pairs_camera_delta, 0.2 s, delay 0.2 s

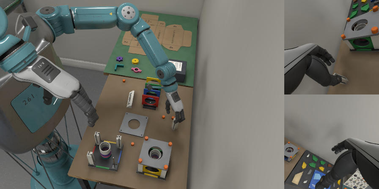R -159 32 499, -3 65 76, 92 31 -23, 96, tips 15 -12 123, 21 106 124, 4 106 125. L 141 100 1054, -3 65 76, -56 -64 52, 43, tips 15 -18 124, 21 -76 125, 4 -76 125. Base. Camera 997, 3 -65 -76

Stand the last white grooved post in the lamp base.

R: position x=+0 y=+0 z=+0 | L: position x=+27 y=+5 z=+26 rotation rx=+0.5 ry=-4.3 rz=-5.7 thumb thumb_x=+0 thumb_y=+0 thumb_z=+0 index index_x=+0 index_y=+0 index_z=+0 middle middle_x=+0 middle_y=+0 middle_z=+0
